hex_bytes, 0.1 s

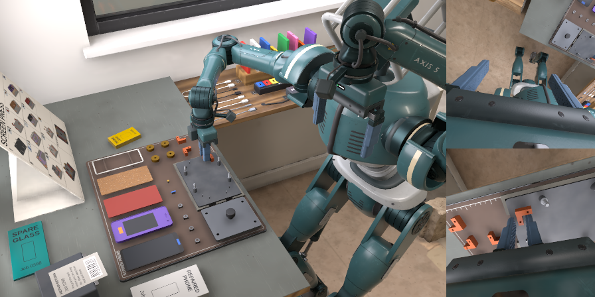R -72 897 1061, 0 100 0, 39 0 -92, 19. L 207 500 647, 0 100 0, -56 0 83, 110. Base. Camera 936, -1 64 77, 100 2 0

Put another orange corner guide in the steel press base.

7FE7F27B4800800800D34800800800800800800000800800800
